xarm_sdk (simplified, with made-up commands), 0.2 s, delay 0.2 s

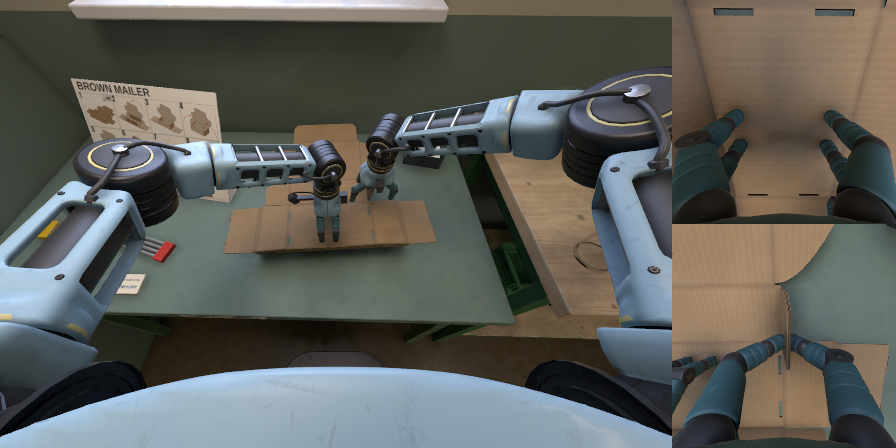R 566 -101 57, 22 0 -97, 6 -100 1, 0, tips 19 -4 130, 19 8 131, -19 53 134, -19 -56 133. L 487 21 17, 0 0 -100, 100 6 0, 83, tips 18 49 132, 19 -50 131, -19 -51 131, -19 50 131. Base. Head 0 57. Camera 122 0 578, 54 0 -84, 0 -100 0
right.set_servo_cartesian([565.5, -101.3, 57.5, 179.3, -12.8, 3.5])
right.set_gripper_position(0)
right.move_thumb(18.6, -4.1, 129.8)
right.move_index(18.6, 8.1, 130.5)
right.move_middle(-18.6, 53.2, 133.8)
right.move_ring(-18.6, -55.8, 133.2)
left.set_servo_cartesian([487.3, 21.5, 16.6, 179.9, -0.2, 93.2])
left.set_gripper_position(629)
left.move_thumb(18.5, 49.3, 131.6)
left.move_index(18.6, -49.6, 131.4)
left.move_middle(-18.6, -50.5, 131.3)
left.move_ring(-18.6, 49.8, 131.3)
base.move(0.0, 0.0, 0.0)
head.move(-0.1, 57.2)

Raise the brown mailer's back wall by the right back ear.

right.set_servo_cartesian([522.6, -102.1, 47.6, 179.7, -24.9, 3.4])
right.move_thumb(18.5, 20.0, 114.5)
right.move_index(18.6, -30.1, 99.8)
right.move_middle(-18.6, 53.6, 133.7)
right.move_ring(-18.6, -56.2, 133.1)
left.set_servo_cartesian([486.5, 22.7, 5.7, 180.2, 0.0, 93.4])
left.move_thumb(19.0, 50.7, 131.2)
left.move_index(18.6, -48.5, 131.3)
left.move_middle(-18.6, -52.5, 131.2)
left.move_ring(-18.6, 50.7, 131.3)
base.move(-0.1, 0.0, 0.0)
head.move(0.0, 57.2)
